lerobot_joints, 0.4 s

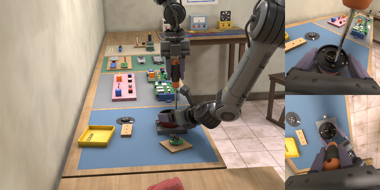R joints 67 3 -105 90 -73 -22 91, 331 47 207, -1 2 -100, -100 7 1, 33. L joints 21 28 -98 62 27 26 -138, 342 30 59, 42 -85 -32, -89 -45 0, 81. Torso joints 669. Base. Camera 506 1176 544, -5 -94 -33, -100 7 -4
{"right_j1.pos": 67.5, "right_j2.pos": 2.6, "right_j3.pos": -105.2, "right_j4.pos": 89.9, "right_j5.pos": -72.6, "right_j6.pos": -21.6, "right_j7.pos": 90.8, "right_grip.pos": 35, "left_j1.pos": 21.1, "left_j2.pos": 28.2, "left_j3.pos": -98.3, "left_j4.pos": 62.1, "left_j5.pos": 27.4, "left_j6.pos": 25.5, "left_j7.pos": -137.6, "left_grip.pos": 86, "t1.pos": 668.8, "forward.pos": 0.0, "left.pos": 0.0, "turn_left.pos": 0.0}

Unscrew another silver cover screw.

{"right_j1.pos": 65.3, "right_j2.pos": 3.2, "right_j3.pos": -103.1, "right_j4.pos": 90.4, "right_j5.pos": -74.3, "right_j6.pos": -25.1, "right_j7.pos": 143.5, "right_grip.pos": 21, "left_j1.pos": 21.0, "left_j2.pos": 28.1, "left_j3.pos": -98.2, "left_j4.pos": 61.8, "left_j5.pos": 27.4, "left_j6.pos": 25.8, "left_j7.pos": -137.5, "left_grip.pos": 77, "t1.pos": 669.5, "forward.pos": 0.0, "left.pos": 0.0, "turn_left.pos": 0.0}
